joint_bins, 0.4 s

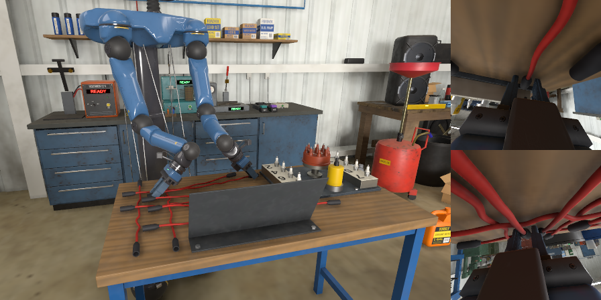R joints -13 16 69 -41 -104 -66, 478 -269 18, -16 -69 -70, 97 -23 1, 24. L joints -21 25 56 -40 -87 -81, 582 178 18, 17 62 -77, -96 26 0, 31. Torso joints 760. Base. Camera 1443 -688 515, -74 60 -30, 63 78 0

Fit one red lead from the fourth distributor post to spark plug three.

128 128 127 128 128 128 1 128 129 127 128 128 128 0 128 128 128 128
